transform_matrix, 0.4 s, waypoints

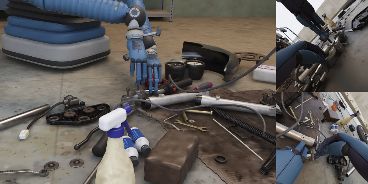R 759 -287 95, -10 10 -99, 64 -76 -14, 7, tips 15 30 144, 23 50 141, 6 53 142, -10 36 58. L 777 -216 34, 30 -32 -90, -63 64 -44, 19, tips 14 -26 145, 23 -61 143, 7 -59 142, -9 -36 58. Camera 1291 -1135 442, -50 79 -37, 84 54 3
right matrix: 0.761 0.641 -0.099 0.759 0.648 -0.755 0.097 -0.287 -0.013 -0.139 -0.990 0.095; gripper: 0.007; thumb: 0.015 0.030 0.144; index: 0.023 0.050 0.141; middle: 0.006 0.053 0.142; ring: -0.010 0.036 0.058
left matrix: -0.718 -0.626 0.303 0.777 -0.696 0.645 -0.317 -0.216 0.003 -0.438 -0.899 0.034; gripper: 0.019; thumb: 0.014 -0.026 0.145; index: 0.023 -0.061 0.143; middle: 0.007 -0.059 0.142; ring: -0.009 -0.036 0.058

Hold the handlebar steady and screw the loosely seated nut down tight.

right matrix: 0.965 -0.261 -0.010 0.757 -0.259 -0.960 0.103 -0.287 -0.036 -0.097 -0.995 0.094; gripper: 0.000; thumb: 0.015 0.042 0.143; index: 0.022 0.046 0.140; middle: 0.005 0.041 0.135
left matrix: -0.722 -0.623 0.301 0.776 -0.692 0.649 -0.318 -0.216 0.003 -0.438 -0.899 0.033; gripper: 0.004; thumb: 0.014 -0.051 0.143; index: 0.022 -0.043 0.136; middle: 0.006 -0.047 0.137; ring: -0.009 -0.035 0.058
